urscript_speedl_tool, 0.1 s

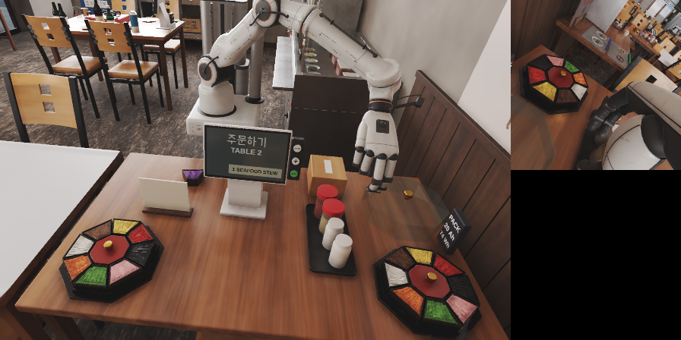R 373 542 699, 0 100 -1, -16 -1 -99, 50, tips 21 31 177, 34 102 178, 9 102 177, -14 57 94, -30 56 84. Base. Camera 719, 3 60 80, 100 -5 0

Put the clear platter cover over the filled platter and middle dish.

speedl(in_tool([0.222, -0.078, 0.058, 0.01, 0.00, -0.50]), a=5)
rq_move(161)
set_thumb([0.000, 0.000, 0.000])
set_index([0.000, 0.000, 0.000])
set_middle([0.000, 0.000, 0.000])
set_ring([0.000, 0.000, 0.000])
set_little([0.000, 0.000, 0.000])
set_base([0.000, 0.000, 0.00])
